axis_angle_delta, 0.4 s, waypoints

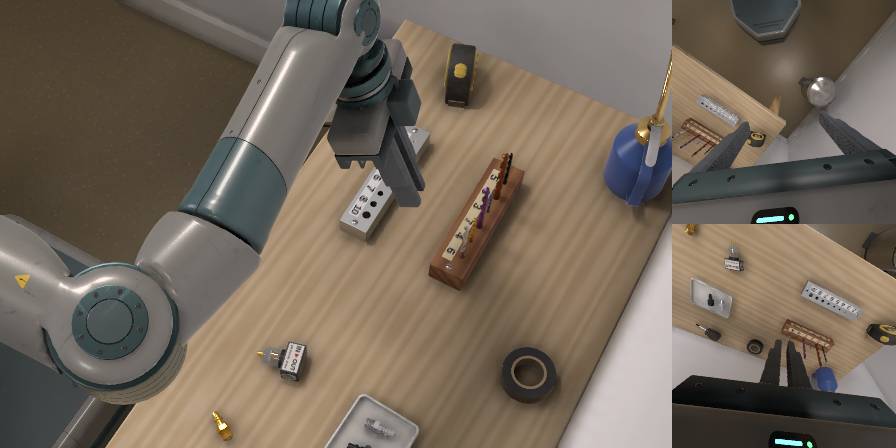R 703 -340 1046, 26 -20 -94, 49 87 -5, 10. L 709 46 1134, 0 0 -100, 0 100 0, 128. Camera 491 -900 2021, 11 48 -87, 97 -26 -2

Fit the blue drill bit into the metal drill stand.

right position: 7.8 6.9 -3.5; rotation: -0.25 -0.55 -0.80 18.9
left position: 0.0 0.0 0.0; rotation: -0.88 -0.46 -0.10 0.1
